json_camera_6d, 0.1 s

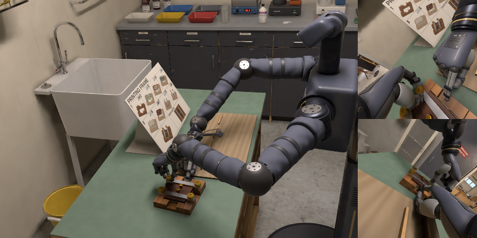R 45 229 1550, -5 98 19, -39 16 -91, 0, tips 33 78 94, 29 109 122, 5 40 64, -10 37 59, -22 38 54. L -37 218 1464, 8 86 50, 72 29 -62, 16, tips 15 -31 124, 25 -61 125, 6 -62 124, -10 -40 63, -21 -39 57. Base. Camera 966, -8 -86 -50
{"right": {"position": [0.045, 0.229, 1.550], "rotation": [0.918, 0.123, -0.378, -0.394, 0.157, -0.906], "gripper": 0.000, "thumb": [0.033, 0.078, 0.094], "index": [0.029, 0.109, 0.122], "middle": [0.005, 0.040, 0.064], "ring": [-0.010, 0.037, 0.059], "little": [-0.022, 0.038, 0.054]}, "left": {"position": [-0.037, 0.218, 1.464], "rotation": [0.686, -0.409, 0.602, 0.724, 0.294, -0.625], "gripper": 0.016, "thumb": [0.015, -0.031, 0.124], "index": [0.025, -0.061, 0.125], "middle": [0.006, -0.062, 0.124], "ring": [-0.010, -0.040, 0.063], "little": [-0.021, -0.039, 0.057]}, "base": [0.000, 0.000, 0.000]}

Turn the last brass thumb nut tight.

{"right": {"position": [0.047, 0.241, 1.560], "rotation": [0.919, 0.128, -0.373, -0.393, 0.211, -0.895], "gripper": 0.000, "thumb": [0.033, 0.078, 0.094], "index": [0.026, 0.084, 0.127], "middle": [0.005, 0.040, 0.064], "ring": [-0.010, 0.037, 0.058], "little": [-0.021, 0.038, 0.054]}, "left": {"position": [-0.039, 0.221, 1.465], "rotation": [0.866, -0.310, 0.392, 0.492, 0.395, -0.776], "gripper": 0.001, "thumb": [0.018, -0.057, 0.114], "index": [0.022, -0.046, 0.120], "middle": [0.006, -0.051, 0.120], "ring": [-0.010, -0.040, 0.060], "little": [-0.020, -0.039, 0.055]}, "base": [0.000, 0.000, 0.000]}
